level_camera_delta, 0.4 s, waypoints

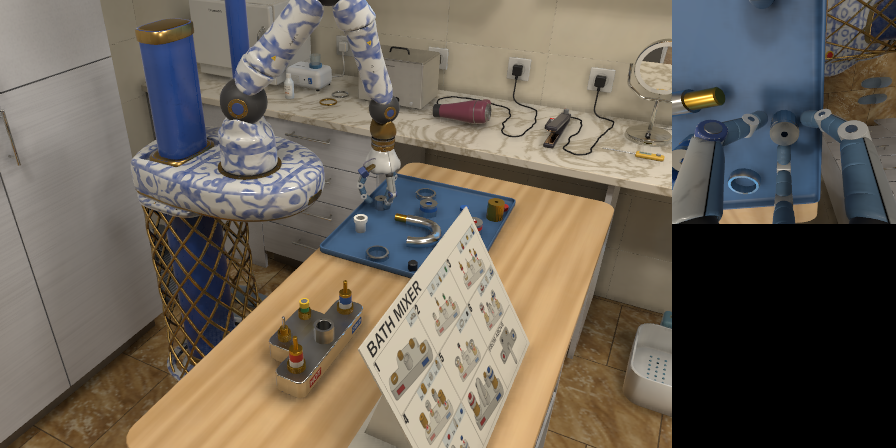R 107 780 1417, -1 100 0, -42 0 91, 44, tips 0 -30 147, 26 15 147, -26 15 146. Base. Camera 810, -1 52 86, 100 2 0

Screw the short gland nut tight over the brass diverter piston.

R500500500500500500472t500511499i489494498m510494499 B500500500
